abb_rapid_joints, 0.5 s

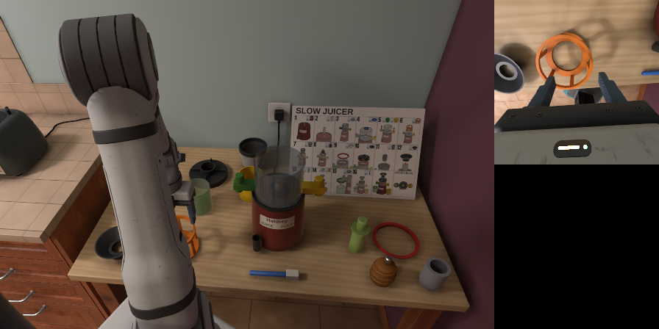R joints -45 18 132 -1 30 20, 326 266 145, 0 -1 -100, 44 -90 1, 71. Torso joints 509. Base. Camera -56 -226 816, 64 43 -64, 53 -85 -4
MoveAbsJ [-45.2,17.8,132.0,-0.7,30.4,19.6], vmax, fine, tool0;
g_MoveTo 71.1;
Set_torso [509.0];
Set_base [0.0,0.0,0.0];

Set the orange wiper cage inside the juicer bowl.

MoveAbsJ [-48.3,23.6,130.6,-0.1,25.7,22.2], vmax, fine, tool0;
